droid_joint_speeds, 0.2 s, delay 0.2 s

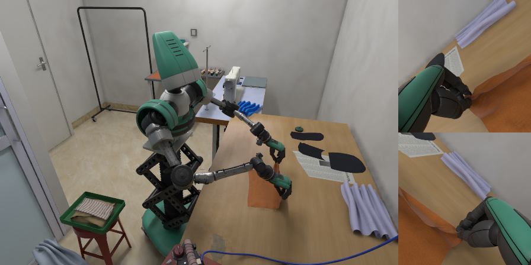R joints 54 34 -49 83 39 -54 21, 648 -143 892, 15 5 -99, 94 30 16, 0, tips 14 42 125, 21 49 125, 3 50 125, -12 47 121, -28 49 109. L joints 57 33 -62 96 20 -73 63, 598 108 892, 15 1 -99, -98 -10 -15, 0, tips 15 -41 123, 20 -55 126, 4 -49 124, -12 -47 122, -28 -49 109. Torso joints 275. Base. Camera 613 -1075 1731, -33 80 -51, 93 38 -1

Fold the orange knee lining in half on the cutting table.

[-0.40, 0.36, 0.12, 0.62, -0.32, 0.20, 0.34, 1.00, 0.000, 0.000, 0.000, 0.000, 0.000, 0.000, 0.000, 0.000, 0.000, 0.000, 0.000, 0.000, 0.000, 0.000, 0.000, -0.12, 0.19, -0.19, 0.52, -0.44, -0.12, 0.39, 1.00, 0.000, 0.000, 0.000, 0.000, 0.000, 0.000, 0.000, 0.000, 0.000, 0.000, 0.000, 0.000, 0.000, 0.000, 0.000, -0.001, 0.000, 0.000, 0.00]
